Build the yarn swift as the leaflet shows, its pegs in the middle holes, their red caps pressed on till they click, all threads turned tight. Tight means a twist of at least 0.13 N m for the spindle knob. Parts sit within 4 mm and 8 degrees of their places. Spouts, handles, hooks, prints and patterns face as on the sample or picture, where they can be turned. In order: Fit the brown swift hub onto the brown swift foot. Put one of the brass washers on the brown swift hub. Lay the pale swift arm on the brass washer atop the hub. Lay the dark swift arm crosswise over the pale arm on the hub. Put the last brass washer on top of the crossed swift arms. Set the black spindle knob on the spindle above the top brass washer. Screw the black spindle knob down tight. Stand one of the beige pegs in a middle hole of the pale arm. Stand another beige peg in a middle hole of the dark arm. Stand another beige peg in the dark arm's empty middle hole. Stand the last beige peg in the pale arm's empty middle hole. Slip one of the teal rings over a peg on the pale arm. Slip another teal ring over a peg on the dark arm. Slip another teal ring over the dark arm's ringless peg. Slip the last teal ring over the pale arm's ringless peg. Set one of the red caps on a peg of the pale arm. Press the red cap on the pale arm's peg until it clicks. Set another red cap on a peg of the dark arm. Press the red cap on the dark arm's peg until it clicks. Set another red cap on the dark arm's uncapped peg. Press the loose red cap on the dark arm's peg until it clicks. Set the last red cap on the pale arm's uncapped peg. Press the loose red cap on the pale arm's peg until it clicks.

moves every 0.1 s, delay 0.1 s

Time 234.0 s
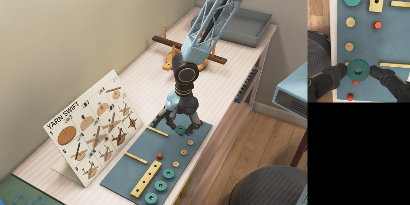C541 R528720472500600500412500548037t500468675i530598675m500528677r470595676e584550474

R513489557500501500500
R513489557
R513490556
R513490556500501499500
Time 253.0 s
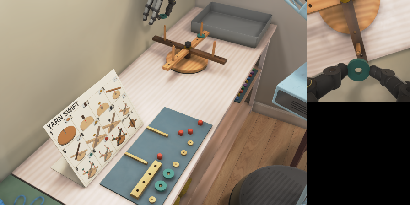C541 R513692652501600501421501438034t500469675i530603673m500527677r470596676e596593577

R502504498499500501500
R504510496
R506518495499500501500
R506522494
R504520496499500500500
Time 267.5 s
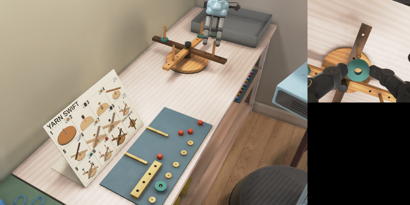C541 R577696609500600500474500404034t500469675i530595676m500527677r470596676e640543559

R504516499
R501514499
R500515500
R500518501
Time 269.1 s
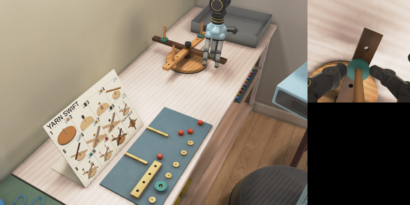C541 R578725608500600499474499404039t500467676i530595676m500529678r470596676e630559573

Ri500519489m500508500r500517490
Rt500495500i500520488r500517490
Ri500519487r500515490
R500497500i500513491r500513490
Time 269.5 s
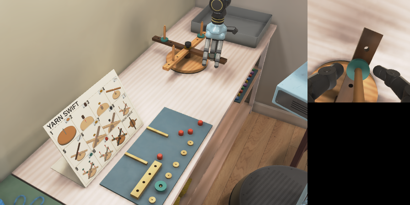C541 R578725608500600499474499404053t500460676i530613666m500537678r470612667e630559573

R500491500i500508494m500501500r500510492
R500481500i500504497r500507494
R501468500
R501456500i500501499
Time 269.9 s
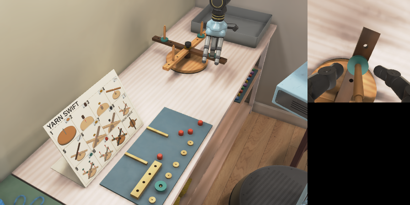C541 R578720608500600499474499404054t500460676i530624658m500538678r470624658e632556571

R500448500
R499447498
R497451492i500502498
R493462481
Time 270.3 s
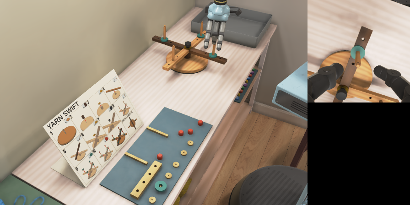C541 R578698608500600500474500404054t500460676i530623659m500538678r470624657e640545562

R487481466
R482497454
R480506450
R480510449
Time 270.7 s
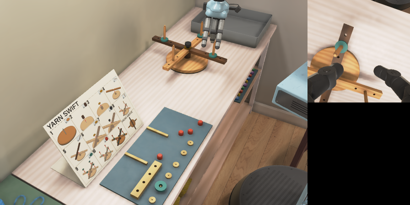C541 R572691592500600500473500404054t500460676i530623659m500538678r470624657e640538551

R480511449500499500500
R480511449
R480510448499499500500
R481510448
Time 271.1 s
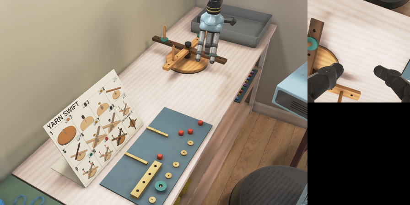C541 R564696570500600500474500403054t500460676i530623659m500538678r470624657e632536544

R481511449500499500500
R480511449
R480510449499499501500
R480510449499498501500
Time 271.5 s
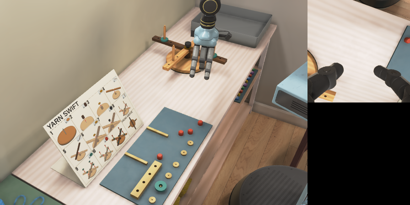C541 R555700548500600501475501403054t500460676i530623659m500538678r470624657e622536537

R481510449
R480511448500499500500
R480510449
R480510450499499500500
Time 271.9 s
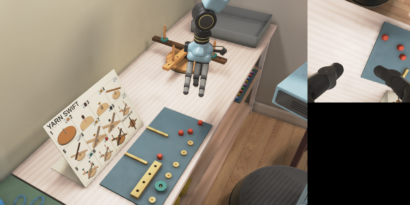C541 R547705526500600501477501403054t500460676i530623659m500538678r470624657e611538528

R481510449
R481511449500499500500
R481510448
R480510449500499501500
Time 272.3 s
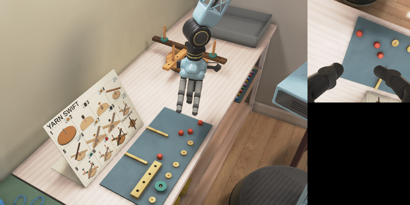C541 R539710504501600501478501402054t500460676i530623659m500538678r470624657e600542518

R480510449e476510471
R481511449499499500500e476512470
R481510449499498500500e478513471
R480510449e479514472
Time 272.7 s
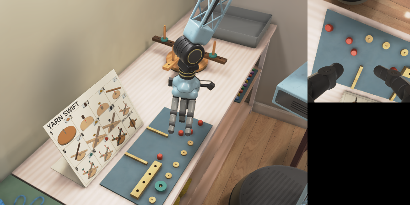C541 R531714482501600500479500402054t500460676i530623659m500538678r470624657e589546505

R480510449500499501500e479515471
R481511449
R481510449500499500500
R481510450
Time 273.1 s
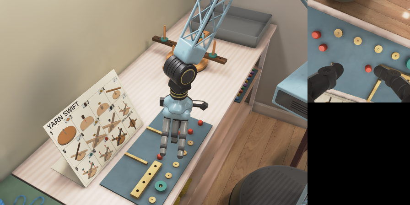C541 R522719460500600501481501402054t500460676i530623659m500538678r470624657e580553493

R481510450500499501500
R480510449
R480510449
R482513452499499500500
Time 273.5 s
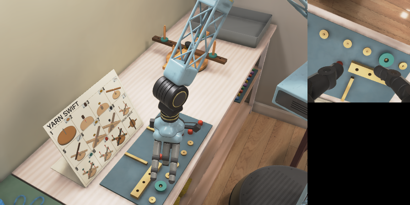C541 R514723438500600501482501402054t500460676i530623659m500538678r470624657e573561479

R485519460
R489522471
R494520485
R498514495
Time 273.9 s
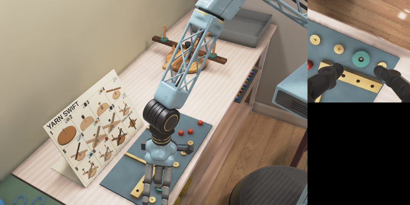C541 R508731422501600501483501402054t500460676i530623659m500538678r470624657e566572469

hold
R501501501
hold
hold
